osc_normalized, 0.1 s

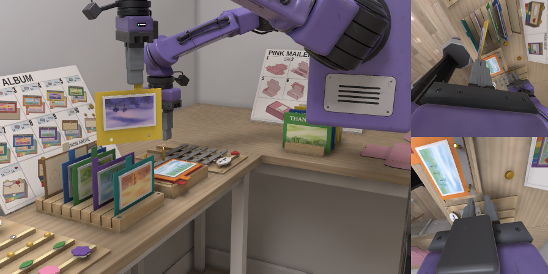R 549 -122 74, 0 0 -100, 99 -10 0, 24. L 485 118 257, 0 0 -100, 74 -67 0, 1. Base. Camera -8 974 400, 35 -90 -26, -93 -37 1

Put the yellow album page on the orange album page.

[0.028, -0.133, -0.027, 0.000, 0.000, 0.000, 0.50, -0.026, -0.066, -0.002, 0.016, -0.088, -0.250, 1.00, 0.000, 0.000, 0.000]
